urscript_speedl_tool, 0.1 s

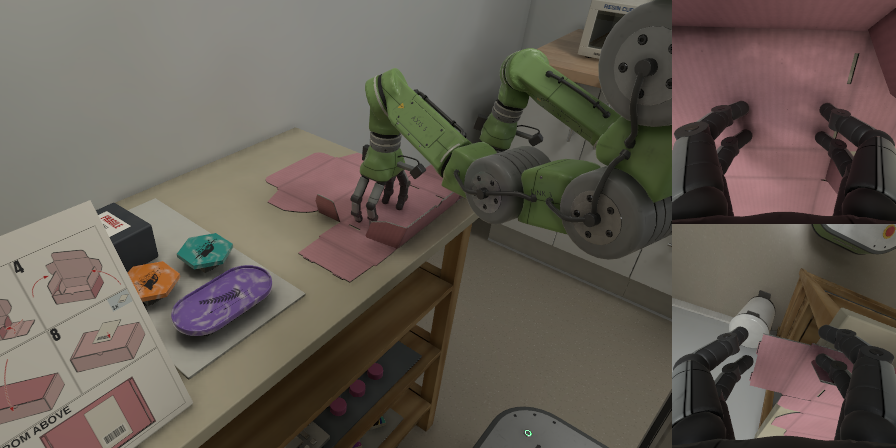R 340 571 1042, -14 98 12, -36 6 -93, 75, tips 19 -46 147, 18 46 146, -18 46 147, -18 -46 147. L 98 586 905, -1 100 1, -65 1 -76, 76, tips 18 46 147, 18 -46 147, -18 -46 147, -18 46 146. Base. Camera 603, 1 57 82, 100 -1 0

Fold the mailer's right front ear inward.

speedl(in_tool([-0.125, 0.026, 0.031, 0.09, -0.30, 0.73]), a=5) # right
rq_move(101) # right
set_thumb([0.000, 0.000, 0.000]) # right
set_index([0.000, 0.000, 0.000]) # right
set_middle([0.000, 0.000, 0.000]) # right
set_ring([0.000, 0.000, 0.000]) # right
speedl(in_tool([0.000, 0.000, 0.000, 0.00, 0.00, 0.00]), a=5) # left
rq_move(98) # left
set_thumb([0.000, 0.000, 0.000]) # left
set_index([0.000, 0.000, 0.000]) # left
set_middle([0.000, 0.000, 0.000]) # left
set_ring([0.000, 0.000, 0.000]) # left
set_base([0.000, 0.000, 0.00])
